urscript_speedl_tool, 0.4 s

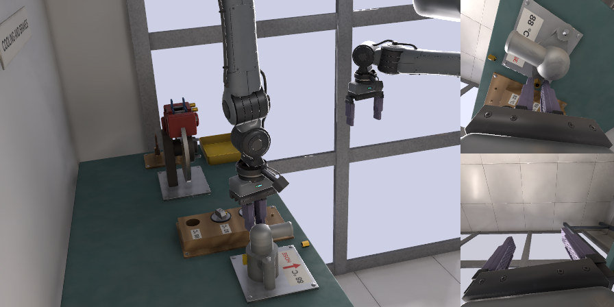R 391 574 1549, 0 100 0, -93 0 -38, 94. L 14 609 1001, 0 100 0, -87 0 -49, 18. Base. Camera 715, -3 40 92, 100 7 0

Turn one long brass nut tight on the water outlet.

speedl(in_tool([0.000, 0.000, 0.000, 0.00, 0.00, 0.00]), a=5) # right
rq_move(0) # right
speedl(in_tool([0.000, 0.000, 0.004, -0.01, 0.00, -2.03]), a=5) # left
rq_move(205) # left
set_base([0.000, 0.000, 0.000])
